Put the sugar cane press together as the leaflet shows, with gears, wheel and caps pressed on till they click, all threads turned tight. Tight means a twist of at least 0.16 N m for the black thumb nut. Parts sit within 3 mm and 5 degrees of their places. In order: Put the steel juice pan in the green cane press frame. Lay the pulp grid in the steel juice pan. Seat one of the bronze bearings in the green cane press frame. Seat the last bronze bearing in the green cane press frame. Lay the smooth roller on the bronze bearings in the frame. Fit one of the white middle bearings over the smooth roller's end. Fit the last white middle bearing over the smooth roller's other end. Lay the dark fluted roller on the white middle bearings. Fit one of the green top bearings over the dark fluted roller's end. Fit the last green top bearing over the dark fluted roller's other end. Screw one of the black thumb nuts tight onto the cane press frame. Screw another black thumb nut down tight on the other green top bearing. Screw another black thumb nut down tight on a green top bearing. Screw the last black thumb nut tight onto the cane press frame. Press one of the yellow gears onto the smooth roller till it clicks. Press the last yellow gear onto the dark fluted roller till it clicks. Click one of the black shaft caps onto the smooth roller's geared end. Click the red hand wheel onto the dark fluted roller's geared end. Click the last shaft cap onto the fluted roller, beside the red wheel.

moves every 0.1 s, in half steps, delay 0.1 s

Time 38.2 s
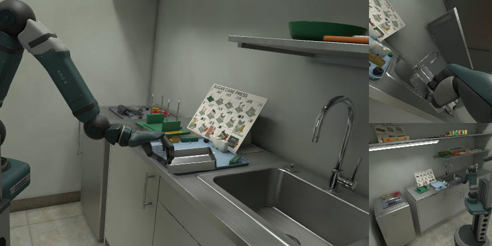C515 R496591475563577499577437514000t515539622i520551624m504551624e386500464

R499500504 B544502547
B553503556
B559503561
R498498501t505530485m501484489 B563504565
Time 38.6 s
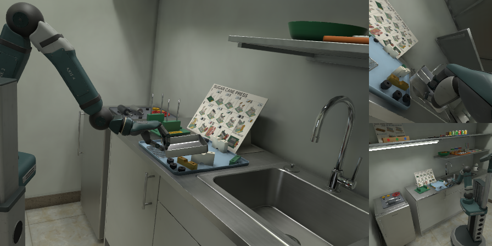C515 R490591511563577508574437524000t515539622i520551624m504550624e382500485

B566504568
R498498501 B567504569
B565504566
B560504562
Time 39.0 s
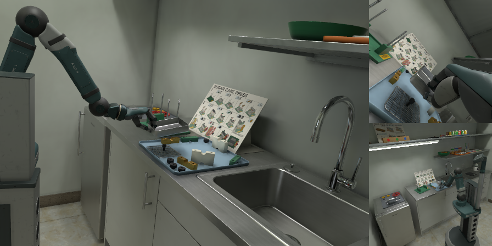C515 R472591563560577520568437538000t515539622i520551624m505550624e372500516

B553503555
B545502546
B535502535
B525501525
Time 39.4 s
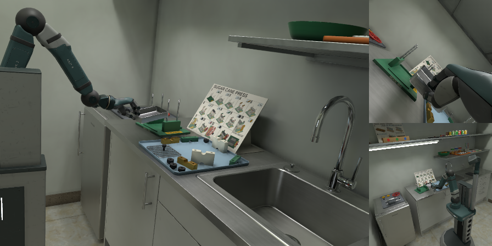C515 R449591604556577530560437549000t515539622i520551624m505550624e358500540

R501498498 B513501512
R503498495
R503498495502500500500
hold
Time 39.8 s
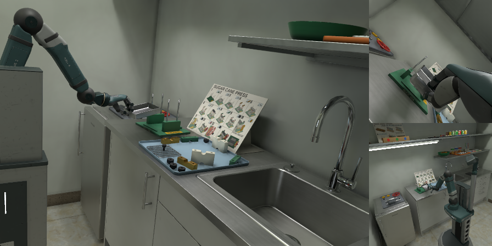C515 R442591614555577532558437552000t515539622i520551624m505550624e354500547

hold
hold
hold
R516500514 B500500500
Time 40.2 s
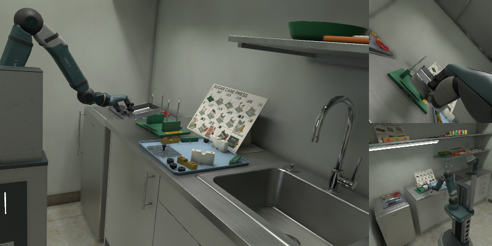C515 R442591614555577532558437552000t515539622i520551624m505550624e354500546

R533500531
R541500541
R541498541502498500500
R541500539
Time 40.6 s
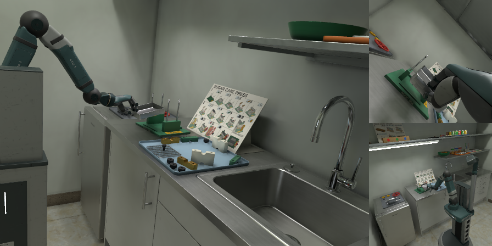C515 R448592619554577533558437552000t515539622i520551624m505550624e359502550

R543500541t505529486m501484488
R545500540
R545500538502500500500
R544502536
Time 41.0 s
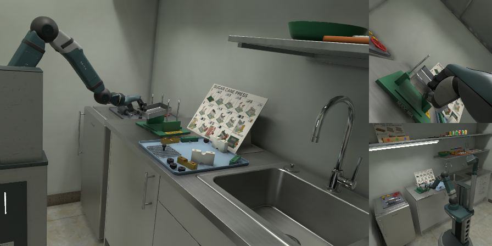C515 R457592628554577534558437552000t515538622i520551624m504550624e366505556

R543502532
R538500527
R528498520
R513498511
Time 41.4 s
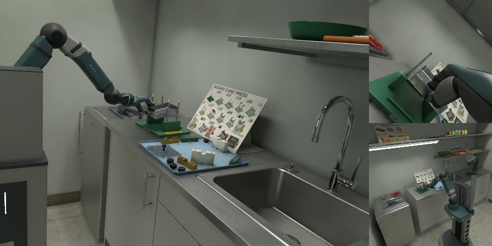C515 R466593635553578534558437552000t516538623i520550624m504550623e372510560

hold
hold
hold
hold
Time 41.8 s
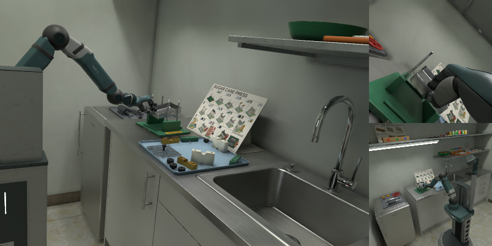C515 R468593637553577534558437552000t516538623i520551624m504550623e373511561

R502506500498500500500
R502516500496500501500
R500522500496500501500
R500522498
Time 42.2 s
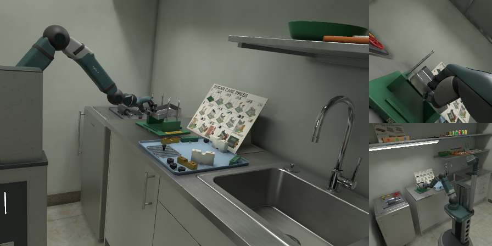C515 R468595637553578533558438553000t516538623i520551624m504550623e374512562

R500522498
R500524498
R500526500
R500522500
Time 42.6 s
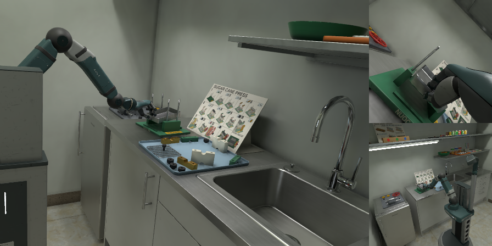C515 R468600637552579532558439554000t516538623i520550624m504550623e376514563

R501514498
hold
hold
hold
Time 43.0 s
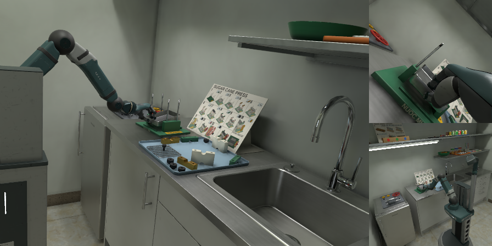C515 R468603637552579532558439554000t515538623i520550624m504550623e377515565

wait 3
R501498498
hold
hold
R501482498
R501468498
R501460496
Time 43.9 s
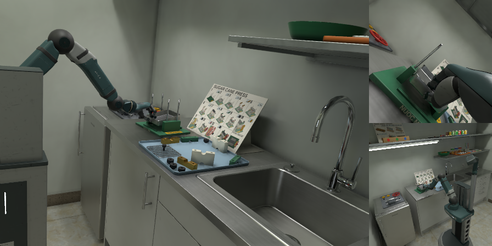C515 R468601637553579532558439554000t515538623i520550624m504550623e377515564

R500462498t504529485
R501464498
R500472498
R500482500
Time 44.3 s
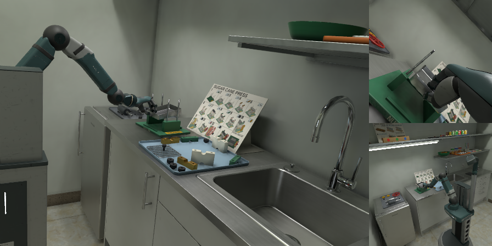C515 R468593636553579532559439554000t515538622i520550624m504550623e373511562

R500494500
hold
hold
hold
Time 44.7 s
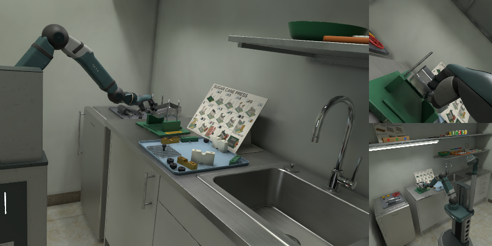C515 R468592636553579532559439554000t515538622i520550624m504550623e373511561

hold
hold
R498500500t503529486i498475485m502485490
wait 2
R500498500
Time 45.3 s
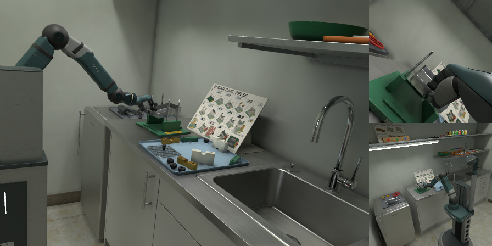C515 R468592636552579532559439554000t515538622i521550624m503550623e373511561

hold
hold
R500500500499500502500
R500500500497500503500
R499500502495500503500
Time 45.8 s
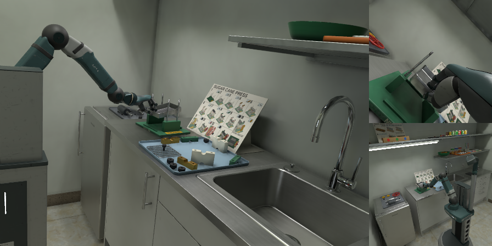C515 R468593637552579532559440554000t515538622i521550624m503550623e373511561

R499500502495500505500
R500500502495500505500
R500500500495500503500
R500500500495500503500
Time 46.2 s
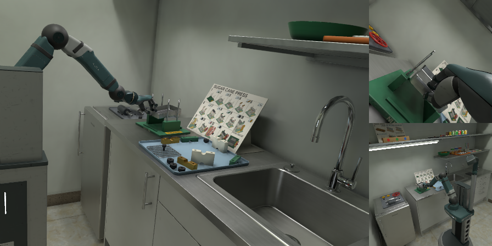C515 R468593637548583529561445556000t515538622i521550624m503550623e372511561

R499500502495500505500
R499500502495500505500
R500500502495500503500
R500500500497500503500
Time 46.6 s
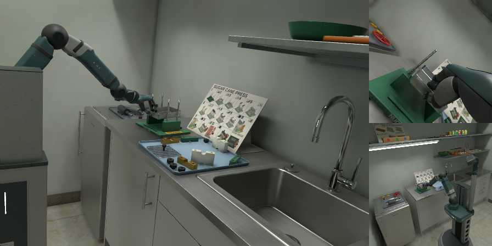C515 R468594637545586526563449559000t515538622i521550624m503550623e372510561

R500502500495500503500
R500502500495500505500
R500502502495500505500
R499510502
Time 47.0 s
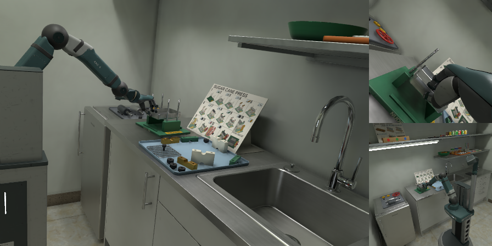C515 R468594637542588522565454561000t515538622i521550624m503550623e372511561

R498520500
R500526500
R500526500
R500524500
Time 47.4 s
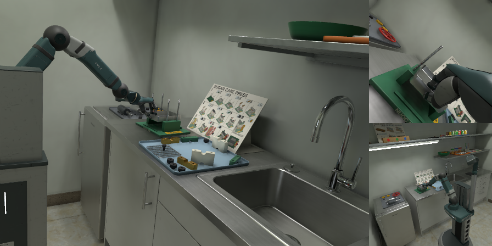C515 R468598637540589521565456562000t515538622i521550624m503550623e374512562

R498522499
R500514498
R500504500
hold
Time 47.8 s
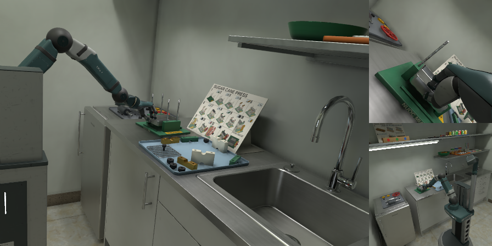C515 R468603637540589521565456562000t515538622i521550624m503550623e376514564

hold
R500482500
R500466500
R498460500
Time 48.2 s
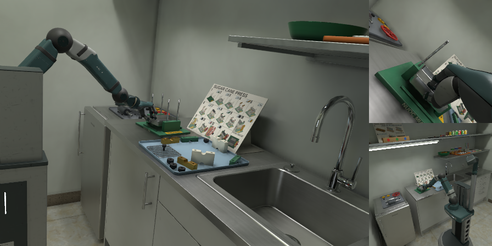C515 R468602637540589521565456562000t515538622i521550624m503550623e375513563

R498462499
R500466500
R500472500
R500484500
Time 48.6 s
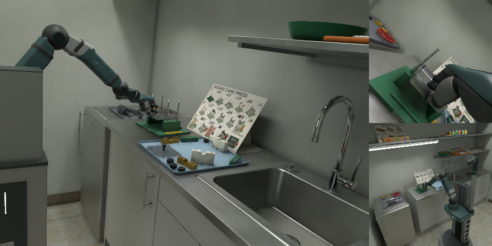C515 R468594637540589521565456562000t515538622i521550624m503550623e372511561

R500492500
hold
hold
hold
